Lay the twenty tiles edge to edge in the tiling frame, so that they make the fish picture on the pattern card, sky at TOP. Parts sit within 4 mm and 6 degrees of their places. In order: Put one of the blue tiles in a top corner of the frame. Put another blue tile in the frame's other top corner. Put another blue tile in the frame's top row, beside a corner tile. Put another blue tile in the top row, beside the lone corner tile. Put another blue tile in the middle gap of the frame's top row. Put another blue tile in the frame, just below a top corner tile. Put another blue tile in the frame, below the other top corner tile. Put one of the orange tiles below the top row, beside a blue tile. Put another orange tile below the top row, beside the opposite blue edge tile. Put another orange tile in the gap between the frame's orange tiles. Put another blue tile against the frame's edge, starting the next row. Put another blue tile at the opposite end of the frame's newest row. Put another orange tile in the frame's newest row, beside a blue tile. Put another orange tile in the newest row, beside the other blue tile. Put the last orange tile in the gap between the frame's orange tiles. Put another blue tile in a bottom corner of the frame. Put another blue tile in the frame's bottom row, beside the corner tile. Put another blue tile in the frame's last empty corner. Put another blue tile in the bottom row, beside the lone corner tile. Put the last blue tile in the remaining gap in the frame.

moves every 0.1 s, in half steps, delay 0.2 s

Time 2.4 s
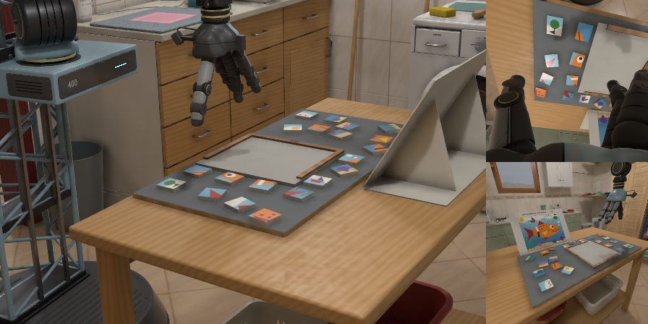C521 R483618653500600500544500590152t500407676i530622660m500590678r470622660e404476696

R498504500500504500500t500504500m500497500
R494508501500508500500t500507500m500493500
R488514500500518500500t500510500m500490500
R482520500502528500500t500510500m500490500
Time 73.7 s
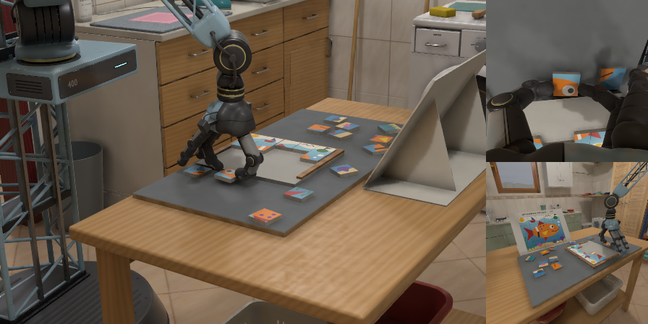C521 R487659662495600504423493564040t500466658i530614666m500529660r470614665e411505659

R525484521500558500500
R534494528500576500500
R541498533500588500500
R541498533500592500500
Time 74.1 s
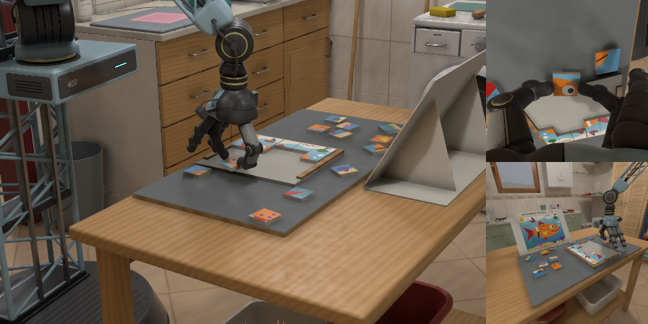C521 R492654666497600506454493589040t500466658i530614666m500529660r470614665e415501665

R541498535502594500500
R541500535502594500500
R539500533500594500500
R539500533500592500500
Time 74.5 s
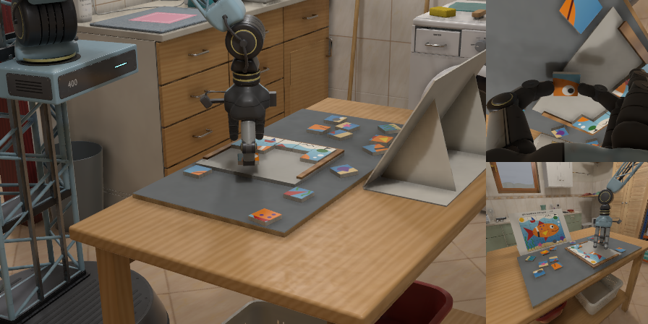C521 R500654673501600508515492599040t500466658i530614666m500529660r470614665e425498676

R539498535500590500500
R539498533500590500500
R539498533498588500500
R539500533498586500500
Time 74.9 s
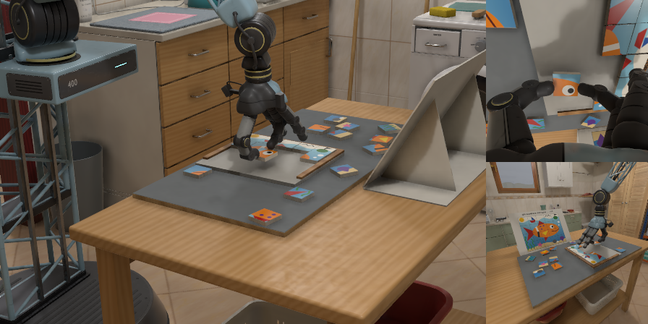C521 R510654681506600505580492559040t500466658i530614666m500529660r470614665e435494690

R539498533498584498500
R537498531498582498500
R534498530498580498500
R534500530500578500500
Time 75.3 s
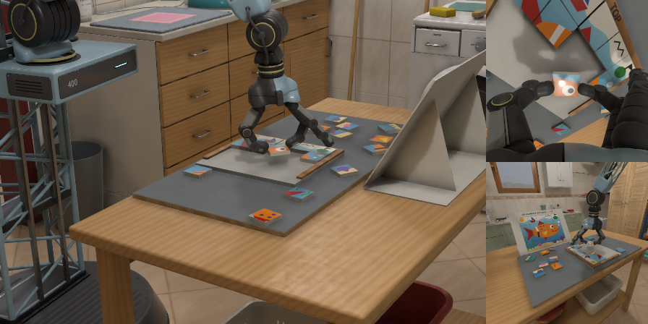C521 R517654687508600501599492507040t500466658i530614666m500529660r470614665e445493706

R532502526500570500500
R523506519498550500500
R514512512498530500500
R507510505498514498500
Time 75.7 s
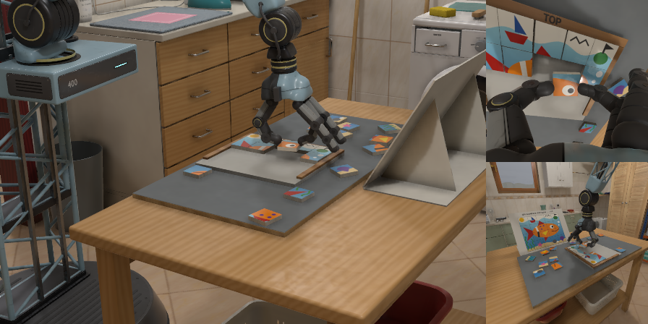C521 R525655693507600496587492451040t500466658i530614666m500529660r470614665e453495720

R502508502
hold
hold
hold
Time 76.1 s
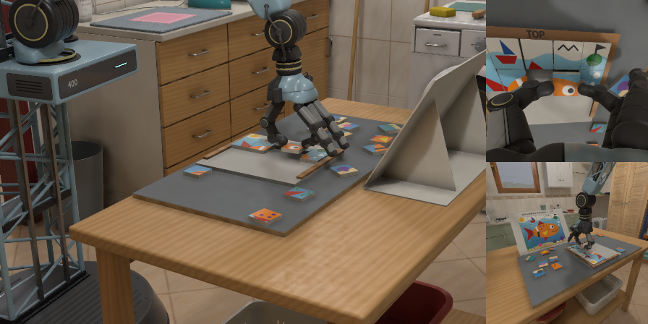C521 R526657694508600495583491446040t500466658i530614666m500529660r470614665e455496722

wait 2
R500502498
R500504498500500498500
R500508498
R498512500
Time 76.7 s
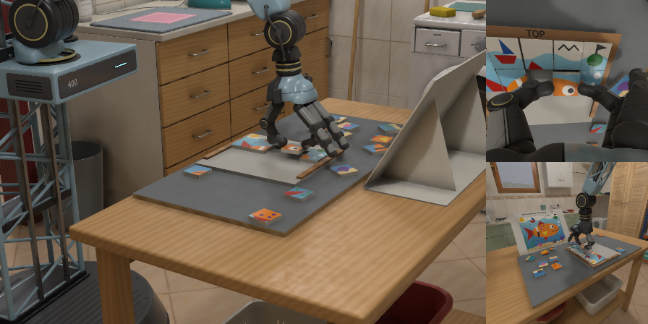C521 R526657694508600495584490446040t500466658i530614666m500529660r470614665e455496722

R500512500
R502510500
R504506501
R506504501
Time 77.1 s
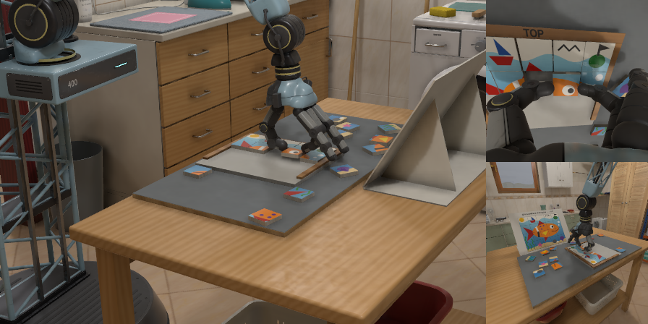C521 R526660694509599495583490446040t500466658i530614666m500529660r470614665e456498721

hold
hold
hold
Rt500501500m500498500
R500498500t500501500m500501500
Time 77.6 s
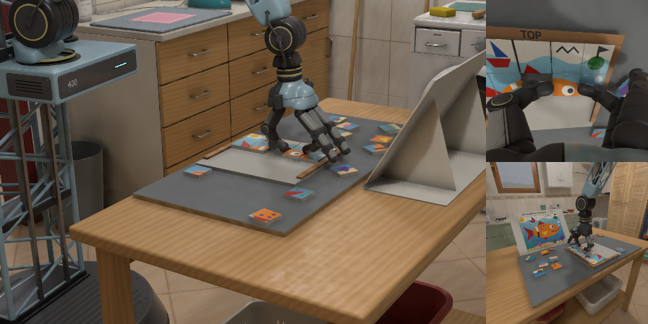C521 R526660694509599495583490446039t500465658i530614666m500528660r470614665e457498721

R500494500t500499500
R500490500
R500484500t500497500i500502499m500504500r500502499
R500478498500502500500i500506496m500505500r500506496
R496476486500508500500t500499500i500507494r500507494
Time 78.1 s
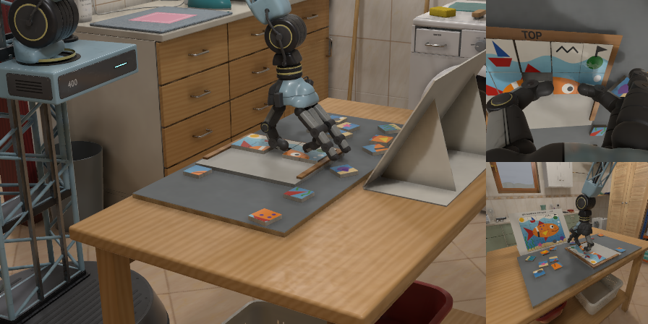C521 R526658694509599495583490446042t500464658i530615665m500530660r470615665e455497722

R492482469500518500500i500506495r500506495
R486490439502536502500r500505496
R480498414502552502500
R473500389502564502500i500504496r500504496
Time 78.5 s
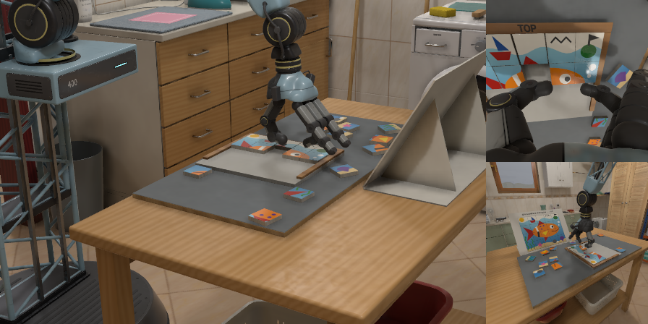C521 R524654684507600494571491430047t500463658i530621660m500534660r470621660e454496721

R471500375502574502500
R470500369502578502500r500504497
R470500369500576502500i500505496r500503497
R470498369500576500500i500505496r500503497
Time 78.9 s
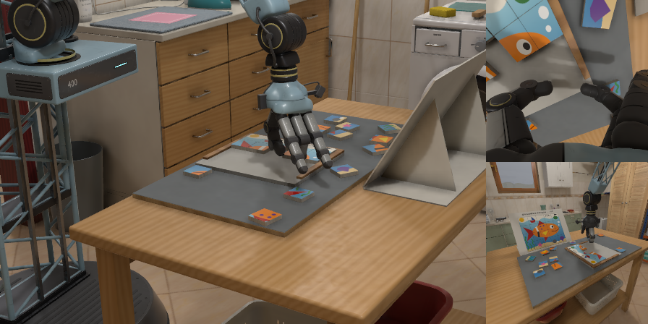C521 R519654661503600494530493405047t500463658i530621661m500534660r470622660e456500714

R468500369502576500500
R468500367502576500500i500501499
R468502371500576500500
R472508383500568500500
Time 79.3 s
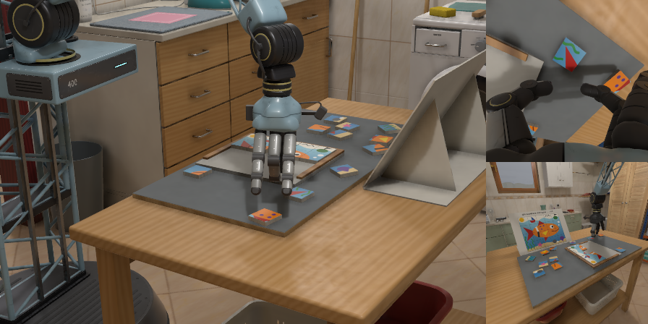C521 R511654629498600496466495406047t500463658i530624658m500534660r470624657e460509704

R476518400500558498500
R482524428500542498500
R490526457500524498500
R495518480498510498500
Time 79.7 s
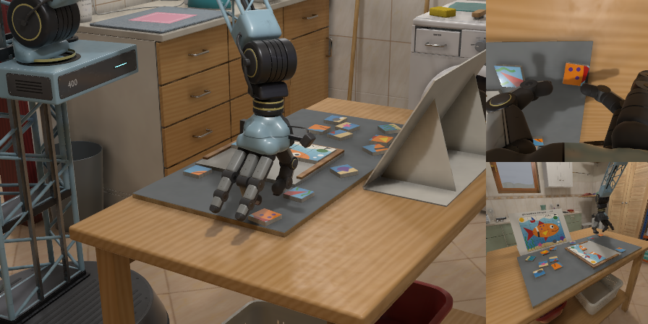C521 R506658611497600498434497425047t500463658i530624658m500534660r470624657e463519693

R497510494
hold
R500502502500500500500
hold
